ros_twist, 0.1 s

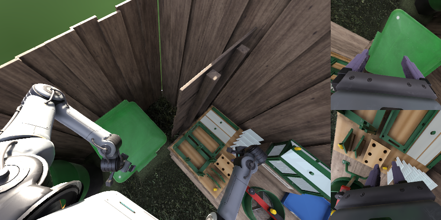R 456 -325 179, 0 0 -100, 92 38 0, 34. L 110 230 235, 0 0 -100, 0 100 0, 94. Base. Camera 211 28 1019, 35 19 -92, 48 -88 0

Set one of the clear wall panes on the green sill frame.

right_twist: {linear: {x: 0.059, y: -0.068, z: -0.019}, angular: {x: 0.01, y: 0.00, z: -0.74}}
right_gripper: {position: 0.034}
left_twist: {linear: {x: 0.000, y: 0.000, z: 0.000}, angular: {x: 0.00, y: 0.00, z: 0.00}}
left_gripper: {position: 0.094}
cmd_vel: {linear: {x: 0.000, y: 0.000}, angular: {z: 0.00}}
